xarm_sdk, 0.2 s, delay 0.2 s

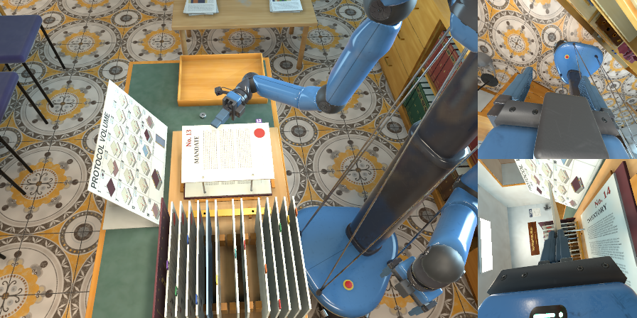R 434 -441 151, 89 44 -10, -5 -12 -99, 5. L 269 281 167, 0 0 -100, 0 -100 0, 94. Base. Camera 743 282 1105, -27 -49 -83, -88 48 1
right.set_servo_cartesian([434.3, -441.2, 150.7, -95.9, -4.6, -63.0])
right.set_gripper_position(41)
left.set_servo_cartesian([269.5, 281.1, 166.7, 180.0, 0.0, 0.0])
left.set_gripper_position(850)
base.move(0.0, 0.0, 0.0)

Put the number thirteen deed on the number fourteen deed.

right.set_servo_cartesian([434.8, -441.8, 146.7, -95.5, -4.1, -63.1])
right.set_gripper_position(0)
left.set_servo_cartesian([269.4, 281.2, 166.7, 180.0, -0.1, 0.0])
base.move(0.0, -0.1, 0.0)
